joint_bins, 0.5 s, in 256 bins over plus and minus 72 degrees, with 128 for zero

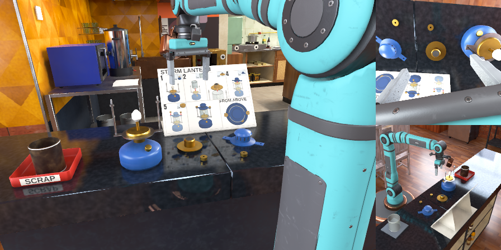R joints 14 -5 93 0 92 -10, 585 -131 1078, 0 1 -100, 7 100 1, 110. Camera -83 282 1224, 80 -48 -36, -53 -85 -3

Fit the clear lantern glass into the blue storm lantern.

151 128 130 128 126 128 255
